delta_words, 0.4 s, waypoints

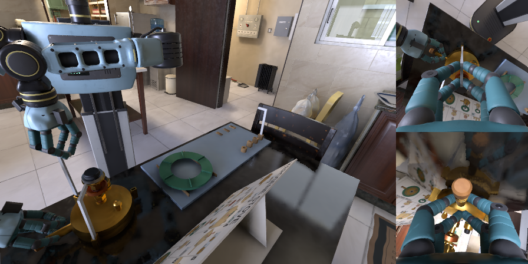R -351 484 282, 69 63 36, -66 34 67, 14, tips 18 -16 130, 19 14 130, -19 5 130, -19 -5 130. L -335 297 375, -2 100 1, 30 -1 95, 0, tips 19 7 130, 19 -8 131, -19 -8 131, -19 7 130. Base. Camera 1302, 3 51 86, 100 -5 0

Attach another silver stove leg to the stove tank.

R left 1 tipaway 0 close 14t500513495i501478489m500479488r500522488 L down 10 tipaway 0t500487494i500522488m500521488r500480489 B500500500
